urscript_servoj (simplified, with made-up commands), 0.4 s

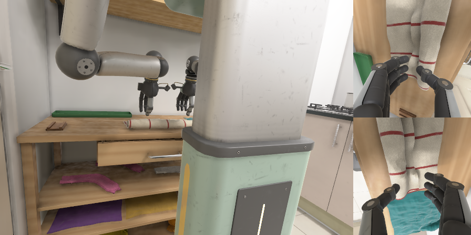R joints 0 6 -23 110 16 -98 4, 469 -129 885, 18 2 -98, 98 6 18, 53, tips 0 -36 145, 23 35 147, 0 34 147, -23 35 147. L joints 14 18 -61 109 65 -94 0, 451 75 881, 32 1 -95, -95 -5 -32, 16, tips 0 18 145, 23 -16 146, 0 -16 147, -23 -15 146. Torso joints 864. Base. Camera -362 238 1014, 92 -36 -19, -35 -93 8
right: servoj([0.0019, 0.1011, -0.4042, 1.9275, 0.2835, -1.7171, 0.0708])
right: rq_move(147)
right: set_thumb([0.000, -0.036, 0.145])
right: set_index([0.023, 0.035, 0.147])
right: set_middle([0.000, 0.034, 0.147])
right: set_ring([-0.023, 0.035, 0.147])
left: servoj([0.2459, 0.3075, -1.0583, 1.8987, 1.1371, -1.6484, -0.0033])
left: rq_move(222)
left: set_thumb([0.000, 0.018, 0.145])
left: set_index([0.023, -0.016, 0.146])
left: set_middle([0.000, -0.016, 0.147])
left: set_ring([-0.023, -0.015, 0.146])
set_torso([0.864])
set_base([0.000, 0.000, 0.0000])

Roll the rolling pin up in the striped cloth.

right: servoj([-0.0755, 0.0882, -0.2181, 2.0312, 0.2685, -1.7197, -0.0970])
right: set_thumb([0.000, -0.037, 0.145])
right: set_ring([-0.023, 0.034, 0.146])
left: servoj([0.3043, 0.3314, -1.4341, 1.8992, 1.3081, -1.2453, 0.1058])
left: rq_move(221)
left: set_ring([-0.023, -0.016, 0.146])
set_torso([0.865])
set_base([0.000, 0.000, 0.0002])
